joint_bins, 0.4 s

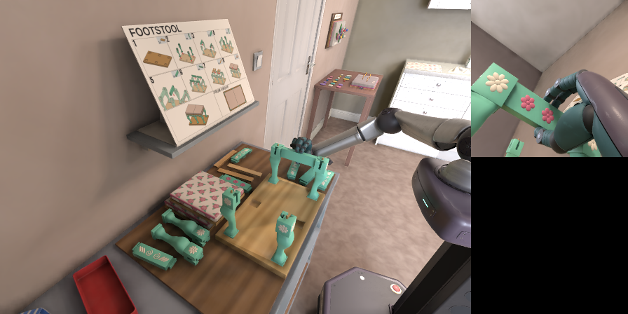R joints 66 104 54 66 -140 -102 51, 501 -90 188, 21 98 2, 1 -2 100, 33, tips 16 22 124, 24 70 126, 6 70 125, -10 43 56, -22 42 51. Torso joints 742. Base. Camera 467 678 659, 29 -78 -55, -93 -36 1

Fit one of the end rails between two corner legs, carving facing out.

127 128 128 127 129 127 128 52 126 116 131 129 138 131 128 136 131 128 128 128 128 128 128 128 128 128 128
